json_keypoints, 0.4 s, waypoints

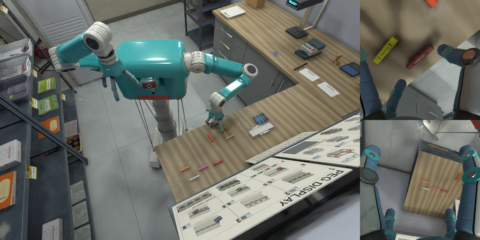R 352 -24 502, 0 0 -100, 0 100 0, 126, tips 0 -73 123, 72 0 123, 0 72 123, -72 0 123. L 227 392 43, 0 0 -100, 47 -88 0, 68, tips 0 41 123, 96 0 108, 0 -41 123, -96 0 109. Base. Camera 873 299 1027, -55 -11 -83, -7 99 -8
{"right": {"points": [352.6, -24.2, 621.7, 352.4, -97.1, 501.6, 352.3, 49.0, 501.8], "thumb": [0.0, -72.6, 123.2], "index": [72.4, 0.0, 123.3], "middle": [0.0, 72.4, 123.3], "ring": [-72.4, 0.0, 123.3]}, "left": {"points": [227.1, 392.1, 162.9, 247.9, 353.5, 42.9, 206.8, 431.1, 42.9], "thumb": [0.0, 40.5, 123.0], "index": [96.3, 0.0, 108.4], "middle": [0.0, -40.7, 123.0], "ring": [-96.2, 0.0, 108.6]}, "base": [0.0, 0.0, 0.000]}

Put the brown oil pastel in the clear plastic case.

{"right": {"points": [352.9, -24.2, 621.5, 352.6, -97.1, 501.5, 352.5, 49.0, 501.6]}, "left": {"points": [228.3, 393.5, 146.5, 249.3, 354.7, 26.4, 207.9, 432.7, 26.5], "thumb": [0.0, 40.7, 123.1], "index": [96.5, 0.0, 108.8], "middle": [0.0, -40.7, 123.1], "ring": [-95.9, 0.0, 108.9]}}
